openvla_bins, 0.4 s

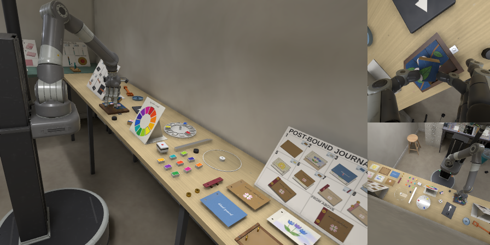R -478 -171 1603, -5 82 56, -10 56 -82, 35, tips 0 -31 159, 30 97 176, 0 27 161, -30 106 171. Base. Camera 625, 12 -91 -40

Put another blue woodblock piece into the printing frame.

119 134 111 102 183 169 32 128 128 128 128 128 128 128 128 128 128 128 128 128 128 128
